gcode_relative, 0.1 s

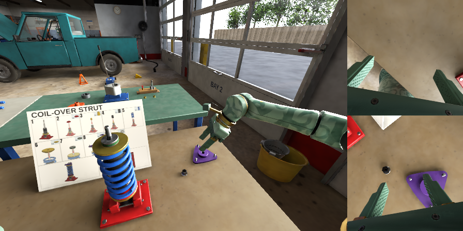R 543 -399 124, 34 39 -85, 74 -67 -1, 64. L 501 239 138, 0 0 -100, 35 -94 0, 110. Base. Head -33 30. Camera 218 -49 516, 73 -47 -50, -54 -84 0

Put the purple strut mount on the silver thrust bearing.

T1 G91 G1 X1.7 Y-13.1 Z-12.1 A-0.6 B-0.2 C-0.7 S64.4
